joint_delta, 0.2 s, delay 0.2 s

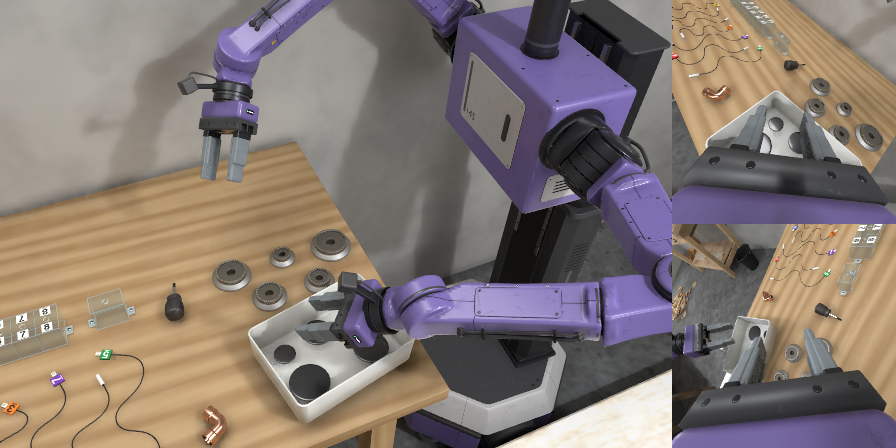R joints 142 -5 13 76 59 -48 144, 652 0 262, 36 63 -69, 60 -72 -34, 54. L joints 126 77 43 113 108 23 -28, 575 262 147, 64 -55 -54, -63 -78 5, 48. Torso joints 692. Camera 739 834 958, -24 -66 -71, -94 33 0

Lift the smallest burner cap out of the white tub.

R394438481340490445630500 L358412572424615441379500
